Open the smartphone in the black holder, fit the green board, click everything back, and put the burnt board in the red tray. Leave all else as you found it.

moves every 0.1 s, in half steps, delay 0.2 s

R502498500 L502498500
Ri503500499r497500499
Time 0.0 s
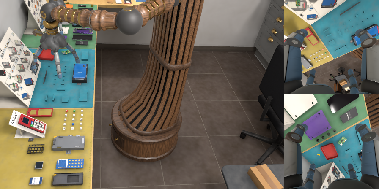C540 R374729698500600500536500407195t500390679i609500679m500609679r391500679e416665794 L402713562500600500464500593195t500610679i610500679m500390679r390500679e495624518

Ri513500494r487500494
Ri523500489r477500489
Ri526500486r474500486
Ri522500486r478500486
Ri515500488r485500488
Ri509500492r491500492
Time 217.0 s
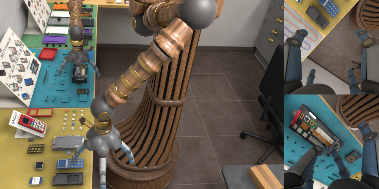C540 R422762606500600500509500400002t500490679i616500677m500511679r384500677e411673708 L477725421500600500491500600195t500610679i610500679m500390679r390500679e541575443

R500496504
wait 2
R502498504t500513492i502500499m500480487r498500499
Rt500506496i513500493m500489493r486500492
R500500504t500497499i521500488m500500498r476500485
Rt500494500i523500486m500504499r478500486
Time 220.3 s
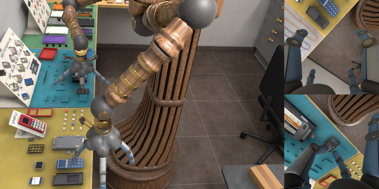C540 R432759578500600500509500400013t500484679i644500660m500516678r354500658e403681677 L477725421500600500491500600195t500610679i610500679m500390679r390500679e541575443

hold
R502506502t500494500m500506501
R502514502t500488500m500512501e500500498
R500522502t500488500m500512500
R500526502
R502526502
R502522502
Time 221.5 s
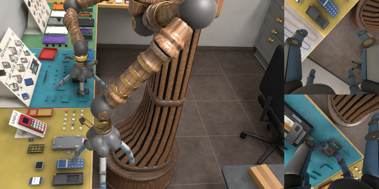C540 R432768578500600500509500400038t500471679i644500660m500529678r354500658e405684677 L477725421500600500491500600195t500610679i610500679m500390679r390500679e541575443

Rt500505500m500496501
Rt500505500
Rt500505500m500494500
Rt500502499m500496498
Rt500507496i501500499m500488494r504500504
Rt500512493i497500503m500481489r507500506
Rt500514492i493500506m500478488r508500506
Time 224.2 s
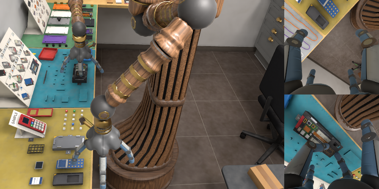C540 R425756610500600499510499400032t500475679i625500673m500527679r384500677e412670713 L477725421500600500491500600195t500610679i610500679m500390679r390500679e541575443

R484498577i496500502
R490500556
R493500536
R497500520i497500501
hold
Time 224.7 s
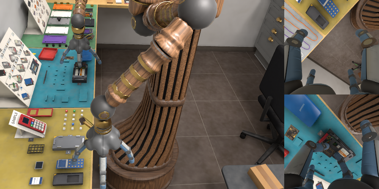C540 R420756632500600499510500400032t500475679i622500675m500527679r384500677e425660733 L477725421500600500491500600195t500610679i610500679m500390679r390500679e541575443

hold
Ri496500501
hold
hold
R502510502500498500500
R502520502
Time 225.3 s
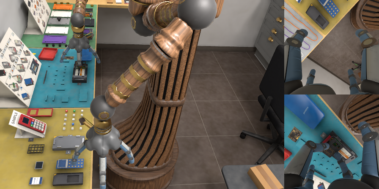C540 R419756634500600500509500400032t500475679i616500677m500527679r384500677e426659735 L477725421500600500491500600195t500610679i610500679m500390679r390500679e541575443

R502522502
R502518502
R502512502
R502508502
R502508502
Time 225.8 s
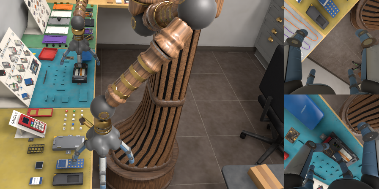C540 R419760634500600500510500401032t500475679i615500677m500527679r384500677e427661734 L477725421500600500491500600195t500610679i610500679m500390679r390500679e541575443

R502510504
R502514504
R502516504
R502516504
R502514504
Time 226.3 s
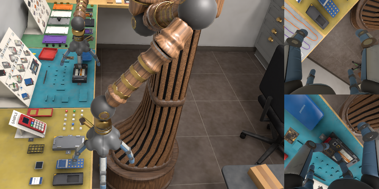C540 R419762634500600500510500401032t500475679i615500677m500526679r384500677e427662734 L477725421500600500491500600195t500610679i610500679m500390679r390500679e541575443

R502510504
R502504504
R502500504
R502496504
R502494504
hold
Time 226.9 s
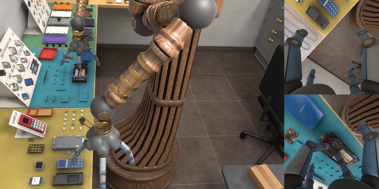C540 R419762634500600500510500401032t500475679i615500677m500527679r384500677e427662734 L477725421500600500491500600195t500610679i610500679m500390679r390500679e541575443

hold
R502496502500500500500t500512494i503500499m500480490r497500498
R502498502t500506497i515500493m500489494r486500492
Rt500498499i519500490m500499498r483500491
Rt500495501i522500486m500502500r478500486
Rt500495501i516500489m500503500r482500487
Ri513500490r487500489
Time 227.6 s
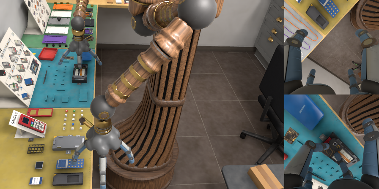C540 R419762634500600500510500401033t500475678i630500670m500527679r370500670e427662734 L477725421500600500491500600195t500610679i610500679m500390679r390500679e541575443

Rt500499500
hold
hold
Rm500499500r499500500
R502496502
R502490502
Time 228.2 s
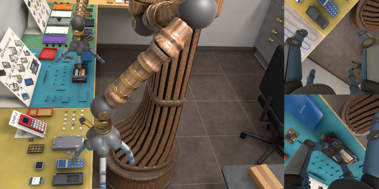C540 R419761634500600500510500401040t500471679i646500658m500530679r355500657e427662734 L477725421500600500491500600195t500610679i610500679m500390679r390500679e541575443

R502484502
R502480504500502500500
R502484508500508500500
R502490514500516500500
R503494522500526500500
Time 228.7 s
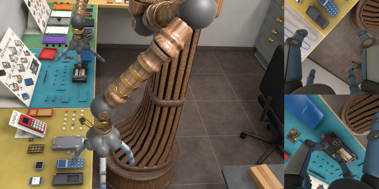C540 R419758635500600500510500400039t500471679i646500658m500529679r354500657e427660735 L477725421500600500491500600195t500610679i610500679m500390679r390500679e541575443

R503496528500534500500
R503498534500536500500
R505500536500536500500e541508529
R505500540500538500500e545506531
R503500544500538500500e549504533
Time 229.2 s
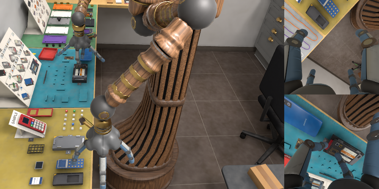C540 R420757641500600500484500401039t500471679i646500658m500529679r354500657e435662741 L477725421500600500491500600195t500610679i610500679m500390679r390500679e541575443

R503500546500536500500
R505500548500536500500
R506500550500536500500
R504498550500536500500
R503498548500536500500
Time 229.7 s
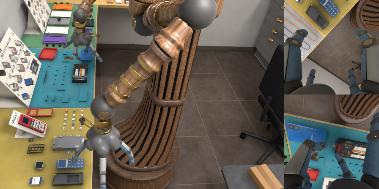C540 R420757651500600500453500411039t500471679i646500658m500529679r354500657e449664750 L477725421500600500491500600195t500610679i610500679m500390679r390500679e541575443

R505500548502536500500
R505500548502538500500
R503500544500538502500
R503500540500536502500
R503500536500536500500
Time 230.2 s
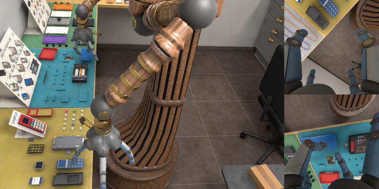C540 R421757665500600500423500436039t500471679i646500658m500529679r354500657e466665757 L477725421500600500491500600195t500610679i610500679m500390679r390500679e541576443

R503500532500536500500
R503500528500536500500
R503500524500536500500
R503502520502536500500
R502502516502528500500
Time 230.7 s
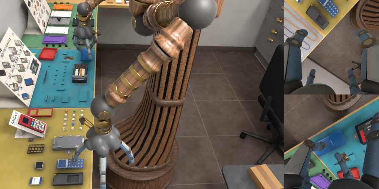C540 R421757674500600499407500464039t500471679i646500658m500529679r354500657e480668759 L477725421500600500491500600195t500610679i610500679m500390679r390500679e541576443

R502502510500520500500
R502502506500510500500
hold
hold
R502498500
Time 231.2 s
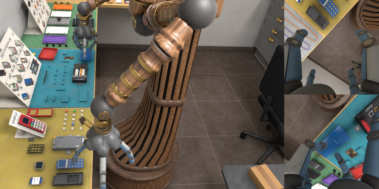C540 R422757678500600500401500490039t500471679i646500658m500529679r354500657e485672759 L477725421500600500491500600195t500610679i610500679m500390679r390500679e541576443

hold
hold
hold
R502508502500502500500t500495500m500506500
R502516502t500489500m500511500
R504522500t500488500m500513500
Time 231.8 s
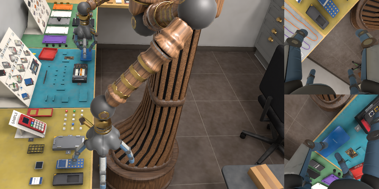C540 R422757678500600500401500490039t500471679i646500658m500529679r354500657e485672759 L477725421500600500491500600195t500610679i610500679m500390679r390500679e541575443

R504526500500502502500
R502526500t500496500
R502524500
R502518502
R502510502
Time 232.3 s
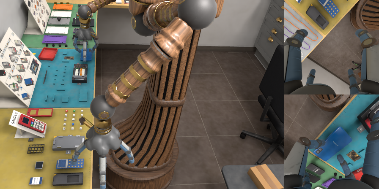C540 R422763678500600500400500491064t500458679i646500658m500541679r354500657e486676758 L477725421500600500491500600195t500610679i610500679m500390679r390500679e541575443

R502504502
hold
hold
Rt500503500m500497500
Rt500508500m500491500
